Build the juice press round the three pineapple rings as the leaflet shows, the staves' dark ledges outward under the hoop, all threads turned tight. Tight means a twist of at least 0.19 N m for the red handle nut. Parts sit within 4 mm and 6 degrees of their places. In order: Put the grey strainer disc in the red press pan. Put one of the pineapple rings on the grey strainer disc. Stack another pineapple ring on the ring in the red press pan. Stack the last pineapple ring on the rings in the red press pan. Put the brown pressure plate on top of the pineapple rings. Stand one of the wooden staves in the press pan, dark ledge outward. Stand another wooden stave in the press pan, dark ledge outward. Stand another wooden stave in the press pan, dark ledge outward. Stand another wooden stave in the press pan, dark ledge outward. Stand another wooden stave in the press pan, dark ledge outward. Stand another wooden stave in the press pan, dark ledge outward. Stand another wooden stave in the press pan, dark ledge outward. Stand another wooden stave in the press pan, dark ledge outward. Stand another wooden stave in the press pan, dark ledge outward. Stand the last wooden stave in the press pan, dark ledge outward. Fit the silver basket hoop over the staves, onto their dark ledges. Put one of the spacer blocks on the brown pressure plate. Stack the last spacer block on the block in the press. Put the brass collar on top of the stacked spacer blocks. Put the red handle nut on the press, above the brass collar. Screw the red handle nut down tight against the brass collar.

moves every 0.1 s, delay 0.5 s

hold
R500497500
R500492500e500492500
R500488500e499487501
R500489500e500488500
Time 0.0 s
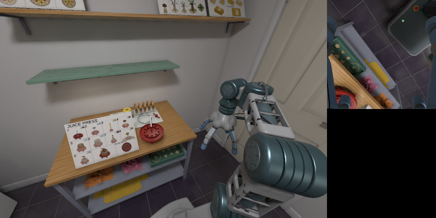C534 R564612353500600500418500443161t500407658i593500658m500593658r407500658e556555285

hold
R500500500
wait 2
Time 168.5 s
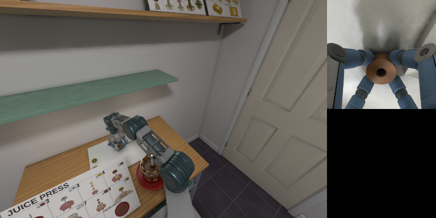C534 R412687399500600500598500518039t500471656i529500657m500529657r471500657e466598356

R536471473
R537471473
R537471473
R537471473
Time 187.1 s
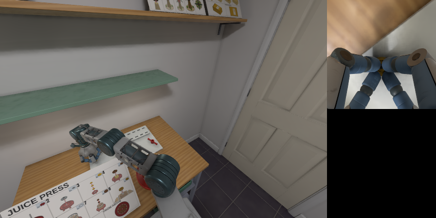C534 R376689372500600501575500566011t500485653i515500654m500515654r485500654e440608341

R545472494499501500500
R554469492499501500500
R558469492499502500500e555462495
R559469492e555466493
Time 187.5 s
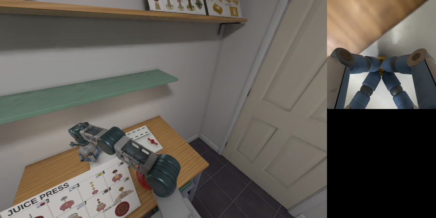C534 R380683371500600500576500566011t500484653i515500654m500515654r485500654e445601341

R559469491499502499500e554468490
R559469491498502499500
R559470491
R559470492498501499500
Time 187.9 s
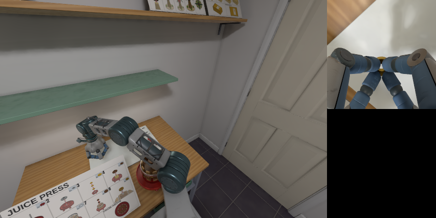C534 R400672368499600500577501564012t500484653i515500654m500515654r485500654e467584340

R559469492499502499500
R559469491
R559470489499501499500
R559472485499500499500
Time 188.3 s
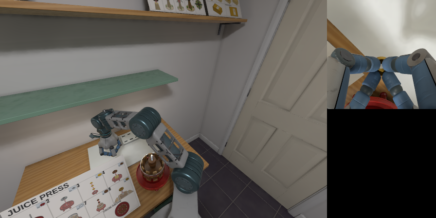C534 R425659365499600499578502562012t500484654i515500654m500515654r485500654e491570335

R557474481499498499500
R552481479500497499500
R545490480501497498500
R534498484500497498500
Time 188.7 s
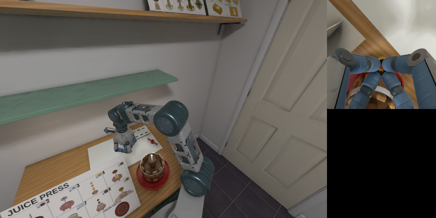C534 R450646362499600499580502560012t500484654i515500654m500515654r485500654e515560326

R523502489500498499500
R512502495500499499500
hold
hold
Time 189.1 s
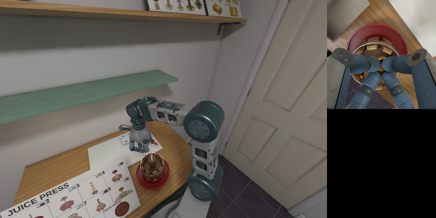C534 R474637354499600500578501563012t500484654i515500654m500515654r485500654e535556314

hold
R500503500
R499507500
R499508500
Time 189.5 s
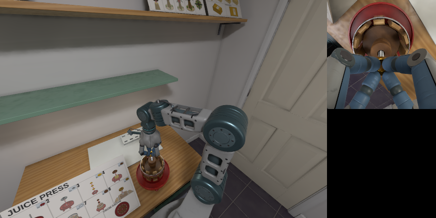C534 R483637350500600500576500564012t500484654i515500654m500515654r485500654e541555310

R500509500
R500518500
R500526500
R500521500
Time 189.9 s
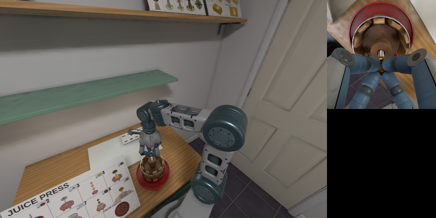C534 R483638350500600500577500564012t500484654i515500654m500515654r485500654e540555311

R500510500
hold
hold
Rt500512493m500477485r523500485
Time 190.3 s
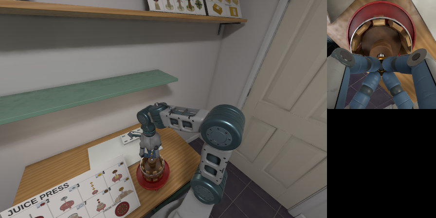C534 R482643350500600500577500564012t500484654i515500654m500515654r485500654e539556311

Rt500506496i486500491m500486491r514500491
Rt500493501i503500499m500503499r497500499
Rt500484504i516500503m500516503r484500503
Rt500483505i519500504m500519504r482500504
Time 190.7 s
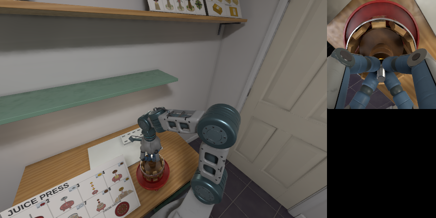C534 R482649350500600500577500564012t500484654i515500654m500515654r485500654e537556312

Ri514500504m500515504
Rm500506501r494500501
hold
R500499500
R500490500
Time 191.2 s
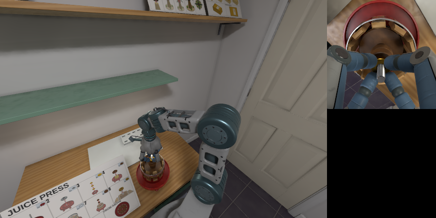C534 R482649350500600500577500564037t500471657i527500656m500526656r473500656e537556312

R501481502499501500500
R502477508499503500500
R502479517499505499500
R502491527499506499500
R502506535499507499500
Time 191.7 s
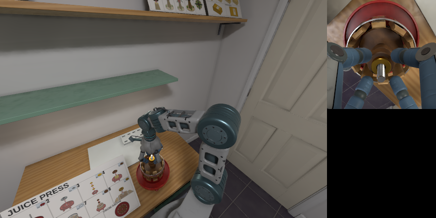C534 R482648350500600500576500564046t500467658i532500658m500532657r468500657e538556312

R499520541500509499500
R495529544501511499500i501500499m500501500r499500500e475512532
R493533545501511499500
R494534545502511500500
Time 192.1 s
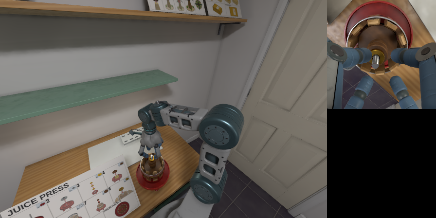C534 R483639355500600499580500560046t500467658i532500658m500532657r468500657e537556314

R493534546502511500500
R493533545502511501500
R493533545502511501500
R494533545502511501500
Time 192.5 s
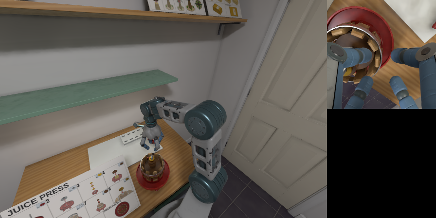C534 R482648373502600498588499548047t500467658i533500657m500533657r467500657e526560327

R493533545502510501500
R494530541502510501500
R495524532502508501500
R497516522502505501500e494518516
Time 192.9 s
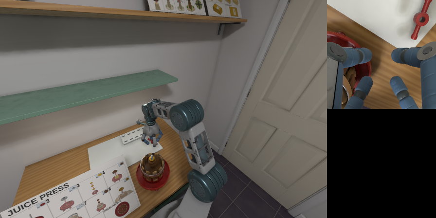C534 R479663392501600498594499533047t500467658i533500657m500533657r467500657e516569343

R498508511
R500502503501501500500
hold
hold
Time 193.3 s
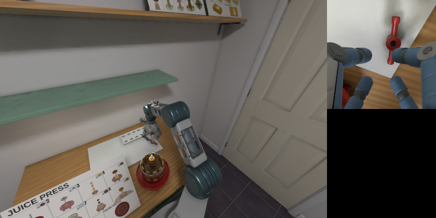C534 R476676410500600499598500519047t500467658i533500657m500533657r467500657e509580357

R499507500
R499513499
R499517499
R500516499
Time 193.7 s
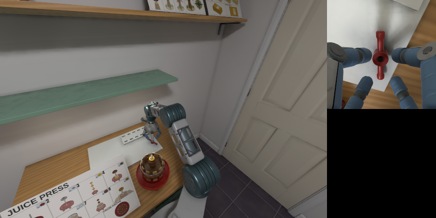C534 R475679415500600500599500515047t500467658i533500657m500533657r467500657e509582359

R500515500
R500513500t500507499i495500500m500495500r505500500
R500508500t500513499i489500500m500489500r512500500
R500503500t500513499m500489500
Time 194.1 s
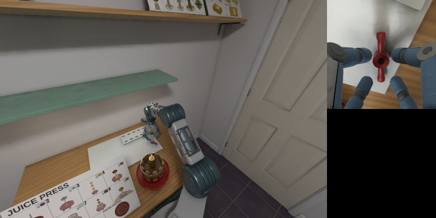C534 R475682414500600500599500515047t500467658i533500657m500533657r467500657e508583359

Rt500510500i489500500m500489500r512500500
Rt500500499i500500499m500499499r501500499
Rt500504497i493500496m500491495r508500496
Rt500510493i484500491m500482490r516500490
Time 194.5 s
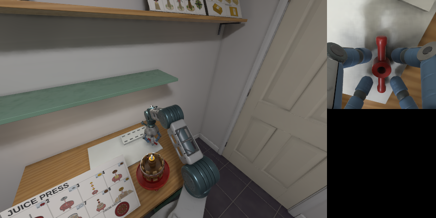C534 R475689414500600500599500515041t500471657i531500657m500531657r469500657e507586361

Rt500513493i481500490m500479489r519500489
R500497500r518500490
R500490499t500511495r517500491
R500482497500497500500
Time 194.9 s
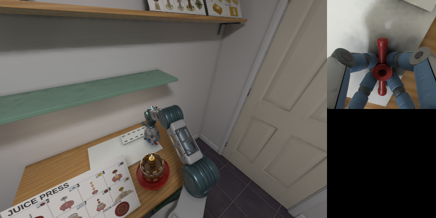C534 R475689414500600500599500515027t500478657i524500657m500525658r477500658e507586361

R501473487500486500500m500479489
R501467476500474500500
R502464465500464500500e515474469
R502462459499457500500e518474465
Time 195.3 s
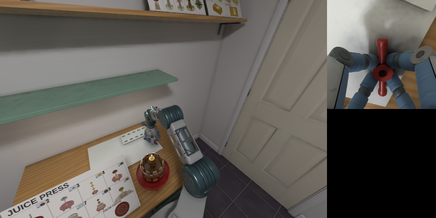C534 R475688414500600500599500515024t500480656i522500656m500523657r479500656e507585361

R502462457499454500500e518474464
R502462456499454500500e518475464
R502463456499453499500e518478464
R502463456499453499500e519482465
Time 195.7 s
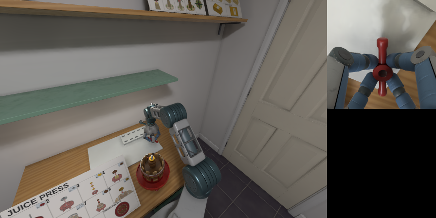C534 R476676407500600501591500541024t500480656i522500656m500523657r479500656e512576351

R502463456499454500500
R503464456499454500500
R503466457499453499500
R504469457499454499500
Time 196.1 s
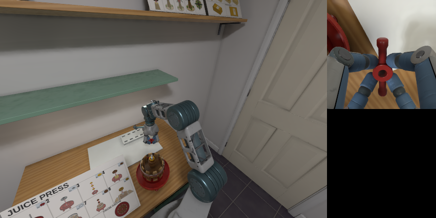C534 R477662391499600501553500585024t500480656i522500656m500523657r479500656e518567339

R506477459499457499500
R508487463499462499500
R507496472499471499500
R505501481499480500500
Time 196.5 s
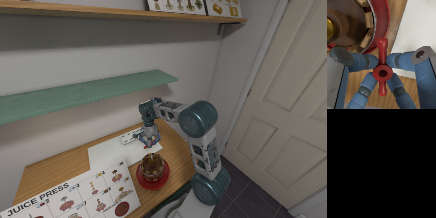C534 R478645370499600501477499597024t500480656i522500656m500523657r479500656e530558320

R503502490499490500500
hold
hold
Rm501479488
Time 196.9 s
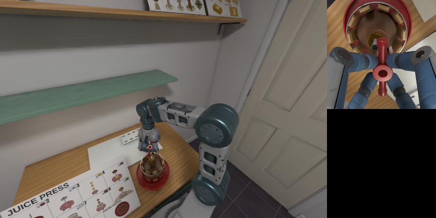C534 R481637354500600500426499567024t500480656i522500656m500523657r479500656e539556311

R500500500
R501501499
R501502499
R501503499
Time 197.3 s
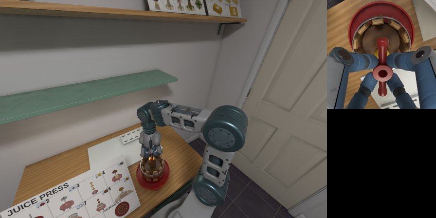C534 R483637350500600500418500557024t500480656i522500656m500523657r479500656e541556310

R501504500
R500505500
R500507500
R500511500
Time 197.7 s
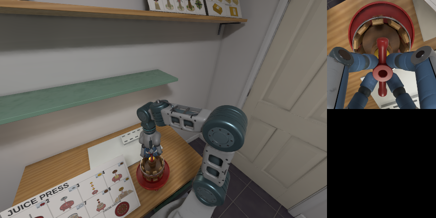C534 R483638350500600500418500557024t500480656i522500656m500523656r479500656e541556310

R500514500m501479489r516501492
R500511500i482501491m501479489r516501492
R500506500501503500500i482501491m501479489r516501492
R500503499501521500500i482501491m501479488r516501492
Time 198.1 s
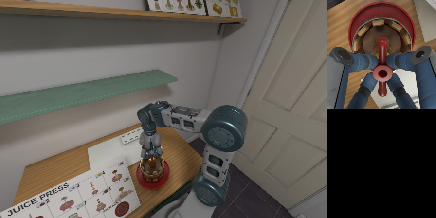C534 R483640350500600500418500557024t500480656i522500656m500523656r479500656e540556310

R500502499500541500500i482501491m501479489r516501492
R500502499499550500500m501479488
R499502499499551500500m501479489r516501492
R499502500500552500500i482501491m501479489r516501492
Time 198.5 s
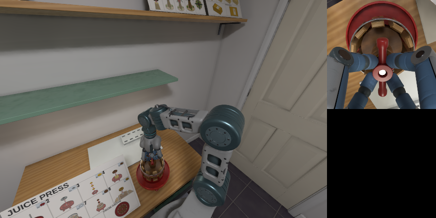C534 R483645350500600500418500558024t500480656i522500656m500523656r479500656e539556311

R499502500500552500500t500510495m501479489r516501492
R499502500500552500500i482501491m501479489r516501492e498503498
R499502500499552500500i482501491m501479489r516501492
R500502500500552500500i483501491m501479488
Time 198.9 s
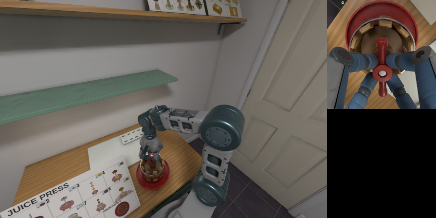C534 R483645350500600500464500593024t500480656i522500656m500523656r479500656e539556311

R500502501500552500500i482501491m502479489r516501492
R500501500500552500500i483501491m502479489r516501492
R500502501500548500500m502479489r516501492
R500502500500530500500i482501491m502479489r516501492
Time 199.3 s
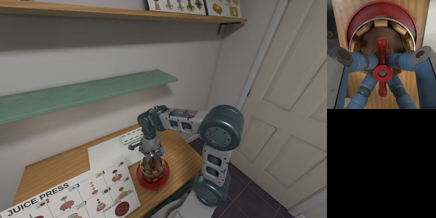C534 R482645350500600500539500592024t500480656i522500656m500523656r479500656e538556311

R500501500500512500500m502479489r516501492
Rm502479489r516501492
Rm502479489r516501492
R500502500t500508497i487501494m501484492r512501494
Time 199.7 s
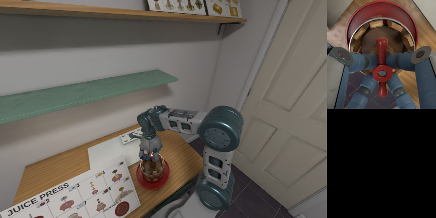C534 R482645350500600500592500540024t500480656i522500656m500523656r479500656e538556311

Rt500503499i495500498m500494498r504500498
Rt500499500i501500500m500501500r499500500
Rt500497500i503500500m500503500r497500500
Rt500495500i505500500m500505500r495500500
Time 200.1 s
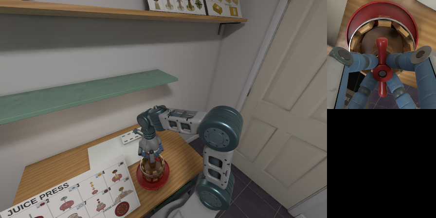C534 R482645350500600500597500522025t500480656i522500656m500523656r479500656e538556311

Rt500480501i519500501m500518501r481500501
Rt500470501i530500501m500529501r471500501
Rt500466501i537500501m500536501r464500501
Rt500464500i538500500m500538500r462500500
Rt500472500i528500500m500528500r470500500
Rm500517499
